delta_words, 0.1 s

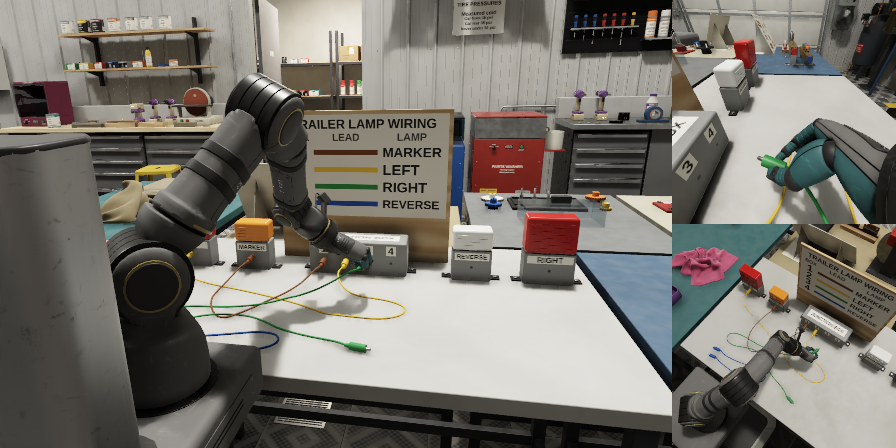R 46 390 988, 24 76 61, 83 16 -53, 4, tips 13 27 104, 13 50 105, 5 38 53. Base. Camera 463, -1 29 96, 100 3 0

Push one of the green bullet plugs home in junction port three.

R right 10 down 18 away 42 tipaway 1 ccw 17 tipleft 2 close 3t501510497i502490496m500500500 B500500500
